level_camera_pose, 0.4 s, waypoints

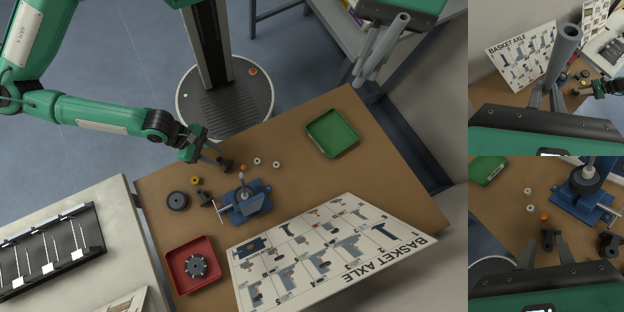R -104 751 232, 67 72 -21, -28 -1 -96, 37. L 198 375 262, -30 64 -71, -92 0 39, 15. Base. Camera 812, -6 95 30, 100 7 0
R474688308567572479472499404037 L549594315470564429408500539015 B500500500

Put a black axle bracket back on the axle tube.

R474697308566572479472498404037 L549594315470564429408500539007
